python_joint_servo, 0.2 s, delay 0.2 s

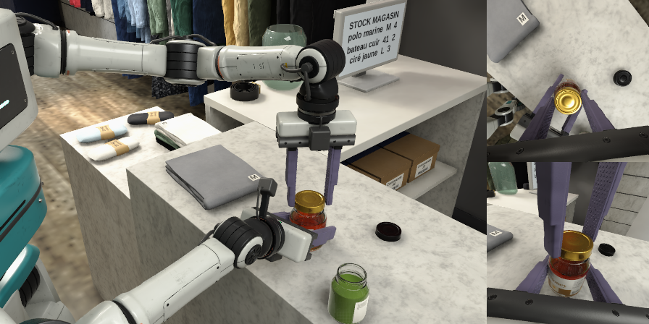R joints 44 -4 -60 62 -136 26 -10, 589 227 28, 49 76 -43, 84 -54 0, 68. L joints 76 27 -64 67 -110 103 134, 579 211 104, 0 0 -100, 99 16 0, 58. Torso joints 391. Camera 524 -512 594, -8 86 -50, 100 9 0
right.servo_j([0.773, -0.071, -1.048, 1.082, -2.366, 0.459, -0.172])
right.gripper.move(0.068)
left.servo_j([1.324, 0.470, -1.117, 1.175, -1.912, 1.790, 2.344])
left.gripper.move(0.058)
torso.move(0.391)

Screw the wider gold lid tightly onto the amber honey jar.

right.servo_j([0.774, -0.071, -1.048, 1.082, -2.365, 0.460, -0.172])
right.gripper.move(0.058)
left.servo_j([1.340, 0.474, -1.149, 1.168, -1.889, 1.773, 1.989])
left.gripper.move(0.048)
